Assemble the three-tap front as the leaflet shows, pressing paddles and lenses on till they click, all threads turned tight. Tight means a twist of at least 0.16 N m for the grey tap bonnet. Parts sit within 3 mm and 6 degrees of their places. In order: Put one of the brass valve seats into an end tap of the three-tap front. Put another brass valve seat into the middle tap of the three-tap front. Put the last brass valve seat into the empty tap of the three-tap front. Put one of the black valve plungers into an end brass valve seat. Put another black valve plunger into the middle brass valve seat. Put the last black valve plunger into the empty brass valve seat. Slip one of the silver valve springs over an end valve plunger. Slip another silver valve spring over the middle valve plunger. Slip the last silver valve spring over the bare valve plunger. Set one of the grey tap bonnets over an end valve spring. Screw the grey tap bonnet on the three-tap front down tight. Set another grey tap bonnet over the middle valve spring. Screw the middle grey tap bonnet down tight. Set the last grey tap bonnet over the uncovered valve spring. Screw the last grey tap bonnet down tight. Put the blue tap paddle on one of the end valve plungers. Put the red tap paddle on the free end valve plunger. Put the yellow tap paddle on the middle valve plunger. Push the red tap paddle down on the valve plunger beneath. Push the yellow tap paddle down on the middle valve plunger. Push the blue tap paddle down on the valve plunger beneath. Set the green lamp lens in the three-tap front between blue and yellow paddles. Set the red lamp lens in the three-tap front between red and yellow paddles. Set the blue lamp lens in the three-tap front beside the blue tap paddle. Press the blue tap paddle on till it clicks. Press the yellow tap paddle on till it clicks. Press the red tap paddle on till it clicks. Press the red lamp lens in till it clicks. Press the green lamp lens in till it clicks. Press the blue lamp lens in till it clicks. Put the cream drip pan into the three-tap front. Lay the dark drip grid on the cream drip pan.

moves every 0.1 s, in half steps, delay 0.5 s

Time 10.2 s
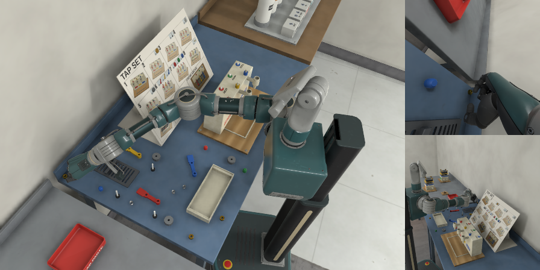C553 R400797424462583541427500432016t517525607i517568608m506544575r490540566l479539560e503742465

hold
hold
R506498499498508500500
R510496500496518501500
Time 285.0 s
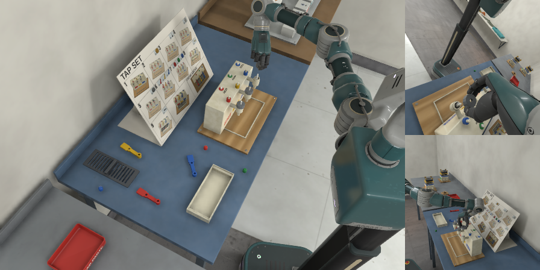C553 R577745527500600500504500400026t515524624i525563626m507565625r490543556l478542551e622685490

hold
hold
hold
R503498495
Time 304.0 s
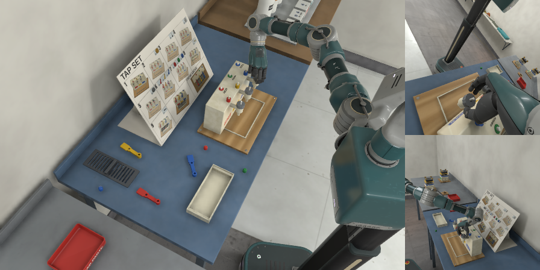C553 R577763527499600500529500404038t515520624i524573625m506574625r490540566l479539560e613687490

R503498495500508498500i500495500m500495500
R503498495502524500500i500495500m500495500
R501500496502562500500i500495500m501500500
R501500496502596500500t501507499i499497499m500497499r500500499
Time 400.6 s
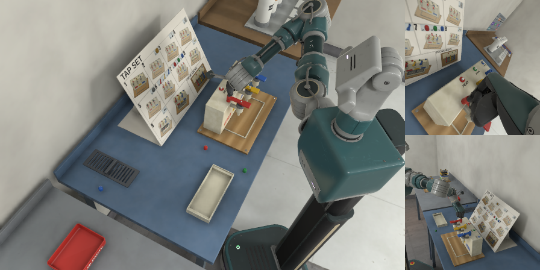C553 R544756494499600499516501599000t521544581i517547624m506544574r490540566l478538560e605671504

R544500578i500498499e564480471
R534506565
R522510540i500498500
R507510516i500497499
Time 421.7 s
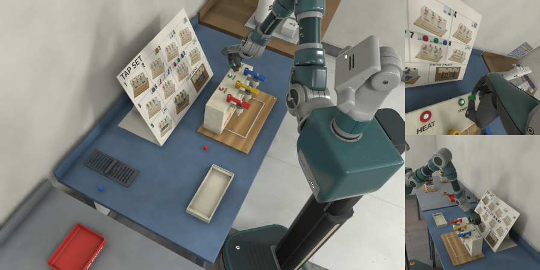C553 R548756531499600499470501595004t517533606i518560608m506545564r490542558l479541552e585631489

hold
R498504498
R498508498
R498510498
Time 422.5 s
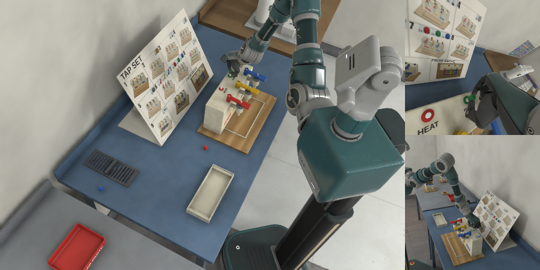C553 R548762530499600499470500595004t517533606i518560608m506545564r490542558l479541552e584638494

R501508496i501496498
Rt500501500i500499500
Rt500499500i500501500
R500500498t500498500i500501500
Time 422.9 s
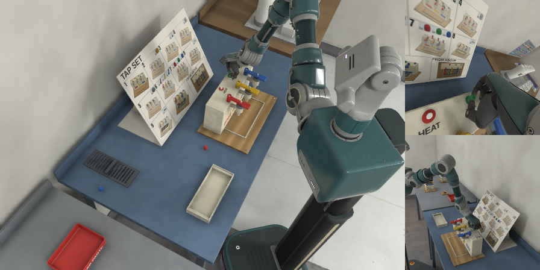C553 R548764531499600500470500595004t517533606i518560608m506545564r490542558l479541552e584640495

Rt500498500i500502500
Rt500497500i500502500
Rt500495500i499506499m500500502r500500501l500500501
Rt500497500m500499505r500498503l500499502
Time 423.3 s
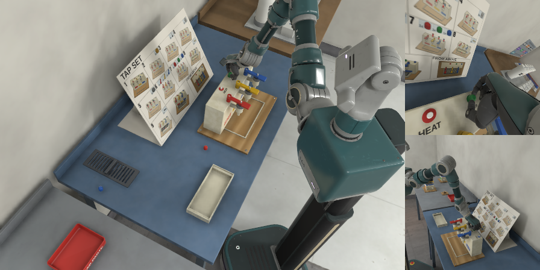C553 R548766530499600500470500595005t517532607i518561609m506545564r490542558l479541552e584641496

Ri499503500m500500506r500497504l501497503
Rm500500506r500498504l501497503
Rm500500505l500498503
Rr500500502l500500502
Rr500500502
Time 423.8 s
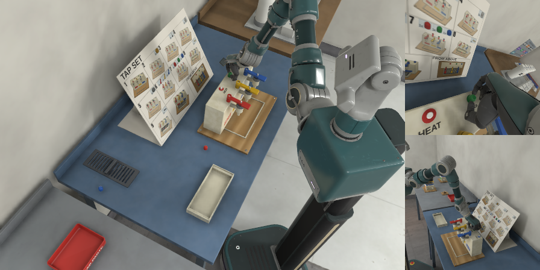C553 R548766531499600499470500595012t517527607i518565608m506544565r490542559l479541553e584642496

Rm500500501l500501501
Rr500501501
R500496498t500499500i500501500r500501501l500500501
R500484498l500500501
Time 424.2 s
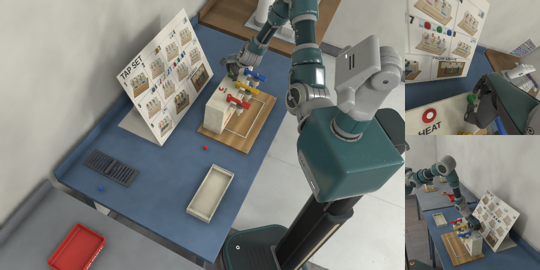C553 R548766531499600499470500595014t517527607i517567608m506544572r490539563l479538556e584642496

R499466496l500500501
R497444487500498500500l500501501
R492432472500496500500
R480444444500494500500
R472468418500494500500e481470473
R464496406500492500500e475494492
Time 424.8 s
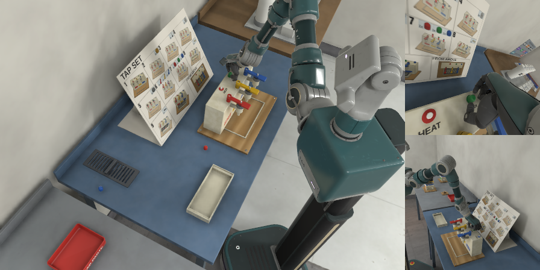C553 R548764531499600500470500595015t517526607i517568608m506544574r490540565l479538559e585639494

R462516403500492500500e473516510
R465524402498492500500
R465524402498492500500
R465522400500492500500
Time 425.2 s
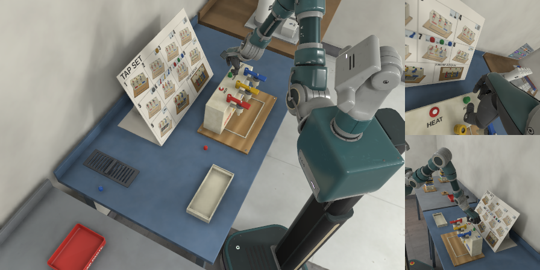C553 R546753525499600500468500595015t517526607i517568608m506544574r490540565l478539559e585630488

R465524400500492500500
R465524402500492500500
R465526402500492502500e459588538
R466532404500490502500
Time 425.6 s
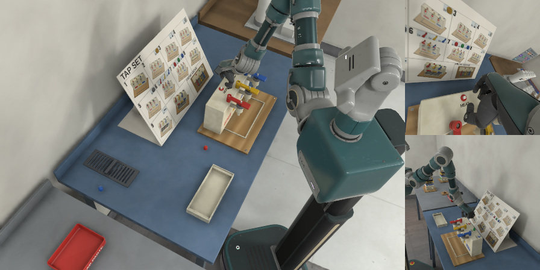C553 R538754505500600500462500593015t517526607i517568608m506544574r490540565l478539559e580631488

R469544411500492500500
R475564429500492500500
R483584449500492500500
R491596469500492502500
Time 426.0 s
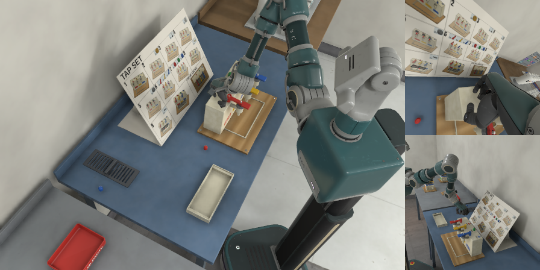C553 R529760482500600500456500590015t517526607i517568608m506544574r490540565l478539559e570649497

R499600485500494502500
R503594495500494500500
R503580497
R502556498500498502500
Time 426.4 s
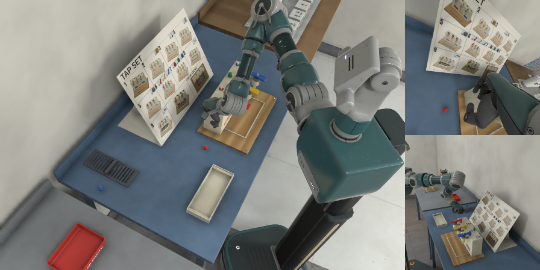C553 R523769466500600500451500587015t517526607i517568608m506544574r490540565l478539559e566672503

R502534498
R502516498
hold
hold
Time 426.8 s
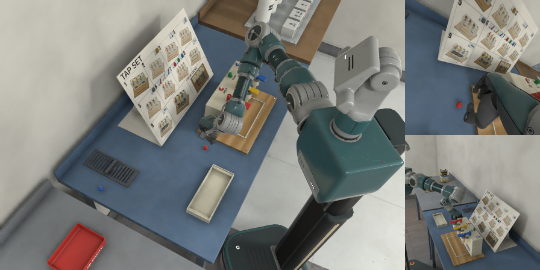C553 R522792462500600500447500585015t517526607i517568608m506544574r490540565l478539559e567701503

hold
hold
R504514499
R506530501500498500500
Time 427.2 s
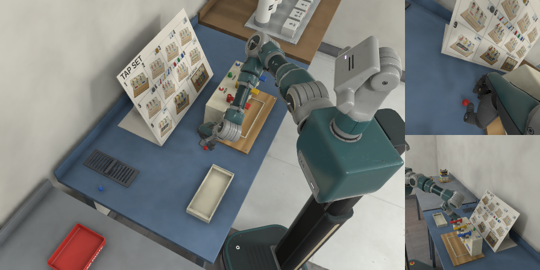C553 R522798462499600499446500584015t517526607i517568608m506544574r490540565l478539559e568705502

R506538501
R504538499
R504530499
R502518498
R502506498
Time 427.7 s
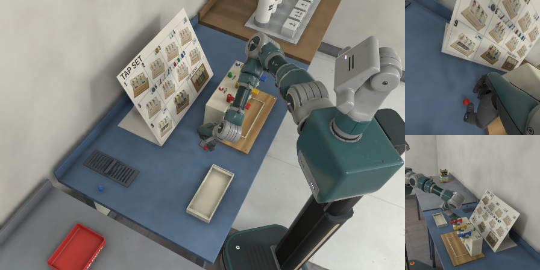C553 R522801463499600499446500584015t517526607i517568608m506544574r490540565l478539559e568707501

hold
hold
R500500498t500503500i500497500
Rt500505500i501494500
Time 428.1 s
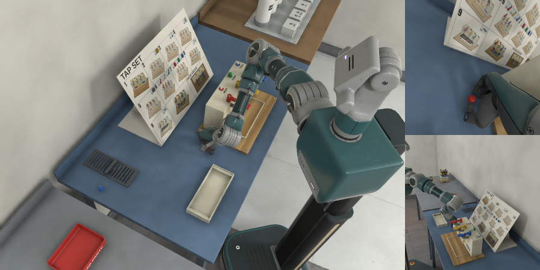C553 R523808463499600499446500584015t517526607i517568608m506544574r490540565l478539559e570712500

hold
Rt500503500i501494500
Ri500494500
Rt500502500i500494500
Rt500499499i500498498
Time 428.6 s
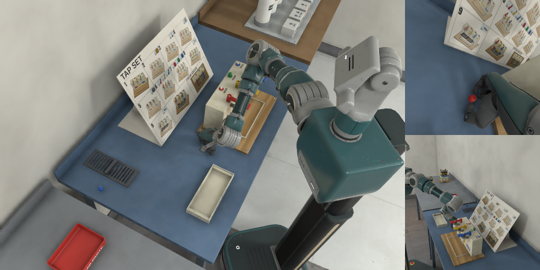C553 R523808463499600499446500584013t517527607i517566608m506544574r490540565l478539559e570712500

Rt501502498i501497497m500500497r500500498l500500498
Rr500500497l501500497
Rt501505499i501496499m500500497
Rt500503499m500500497r500500497l501501498
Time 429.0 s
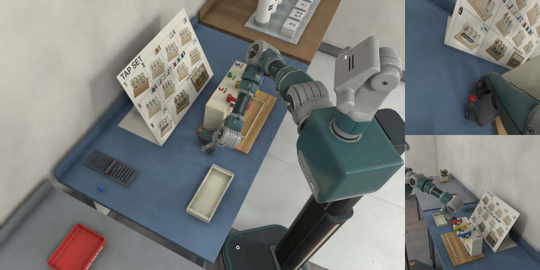C553 R523808463499600499446500584006t517531607i518560609m506544574r490540565l478539559e570712500

Rm500500497r500500497l500500498
Rm500500497l500500498
R502496498m500500497r500501497l500500498
R502486498
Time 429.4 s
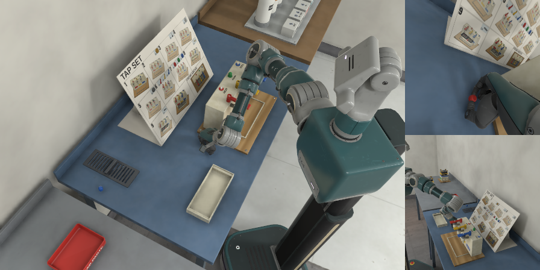C553 R523808463499600499446500584005t518531606i518559607m506544572r490540564l479539558e570712500

R500474500500502500500m500500497l500501498
R500452498500506500500m500501498r499501499
R500430498500512500500
R502406500500520500500
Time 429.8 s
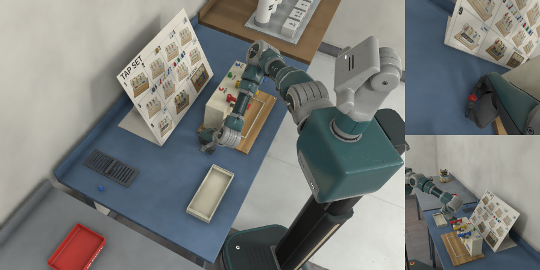C553 R523808463499600499446500584004t518532606i519559609m506544568r491540560l479540555e570712500

R503392503500526498500
R505386507500528498500
R506386512500530500500
R509388523500530500500
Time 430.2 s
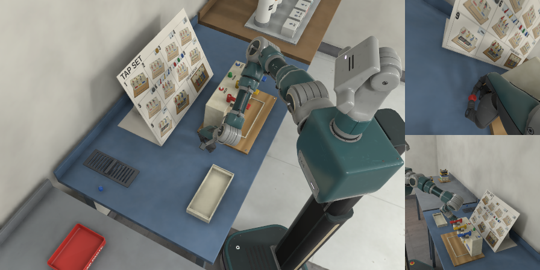C553 R523803463499600499447500585004t518532606i519559609m506544565r490541558l479541553e569708501

R513392534500530500500
R519406553500530498500e525344481
R522424573500528498500e544348471
R528458593500522500500
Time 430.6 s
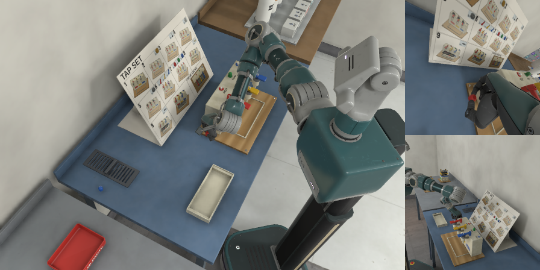C553 R523781464500600499462500593005t518532606i519559609m506545565r490542558l479541553e566692504

R532490602500514500500
R535514606500508500500
R534524604
R529526591
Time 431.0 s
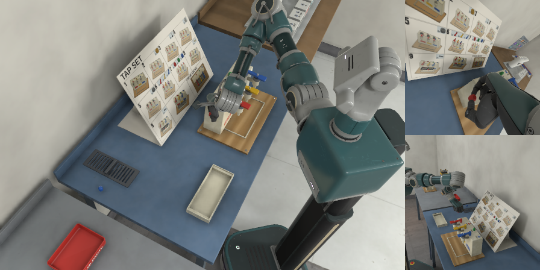C553 R526757473500600500486500599005t518532606i519559609m506545565r490542558l479541553e570656500

R522524573
R516518549
R512514527
R506508510
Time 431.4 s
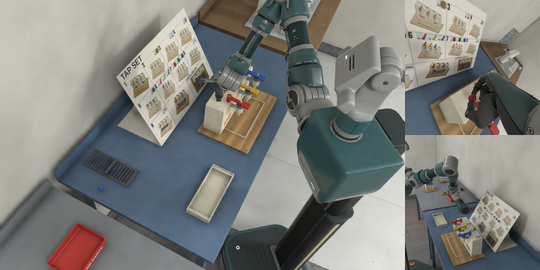C553 R533756495499600499496501600005t518532606i519559609m506545565r490542558l479541553e577641495

hold
R500498498
hold
R500500498
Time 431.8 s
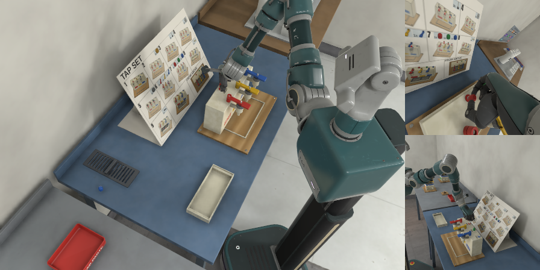C553 R537760509499600499496501600005t518532606i519559609m506545565r490542558l479541553e578641495

R500504498
R500508498
R500510498
R500510498
R500510498t499501499i501495497r500501499
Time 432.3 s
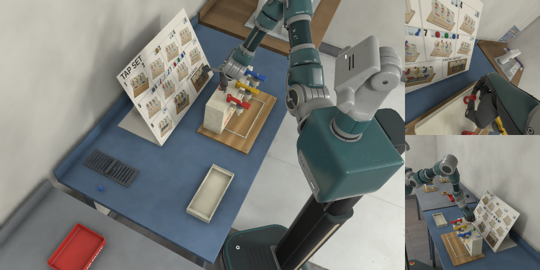C553 R537761510499600499496501600005t518532606i519559609m506545565r490542558l479541553e578641495

R500510498
R500510498
R500508498i500496498
Rt500501500i500499500
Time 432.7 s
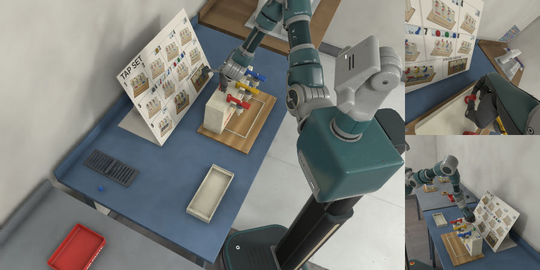C553 R537763510499600499496501600005t518532606i519559609m506545565r490542558l479541553e577643496

Rt500499500i500501500
Rt500498500i500501500
Rt500498500i500502500
Rt500497500i500502500
